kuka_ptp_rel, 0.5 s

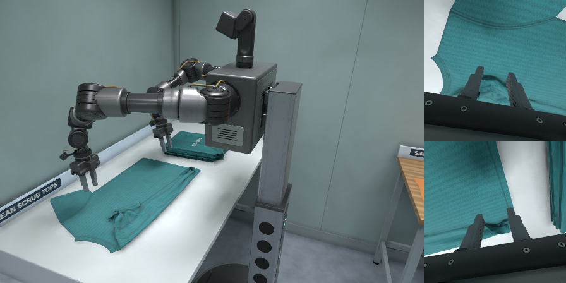R joints 90 20 -117 87 -67 14 -15, 494 -189 918, -24 1 -97, -13 -99 2, 40. L joints 93 24 -125 71 -63 19 -42, 580 293 924, -13 0 -99, 0 -100 0, 40. Torso joints 836. Base. Camera -267 1149 1598, 33 -86 -39, -93 -37 3

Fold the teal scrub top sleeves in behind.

R: PTP_REL {A1 -2.57, A2 -0.25, A3 1.84, A4 -7.26, A5 0.51, A6 -1.38, A7 10.18}
R: GRIP(37.0)
L: PTP_REL {A1 0.00, A2 0.17, A3 -0.78, A4 -0.06, A5 6.35, A6 -6.18, A7 1.39}
L: GRIP(37.5)
